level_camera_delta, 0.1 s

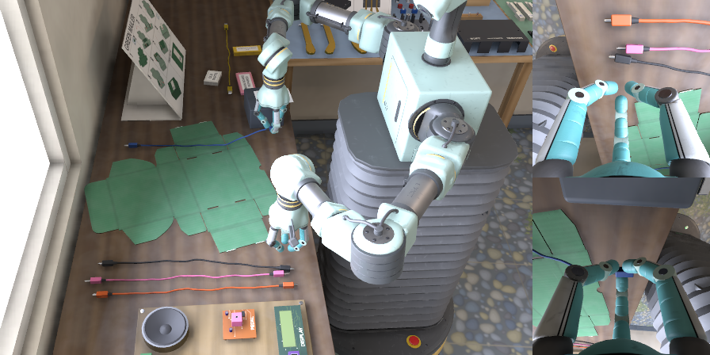R 50 1024 1301, 0 100 0, 96 0 -28, 11, tips 0 -12 145, 11 4 144, -14 10 146. L 82 1034 853, -1 100 0, -82 0 -57, 13, tips 0 14 147, 12 -7 147, -13 -8 146. Base. Camera 1892, 2 69 72, 100 -3 0

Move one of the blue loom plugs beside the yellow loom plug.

R496491499500500500489t500506497i495500498m511492494 L500493501500500500499t500500500i500500500m500500500 B500500500
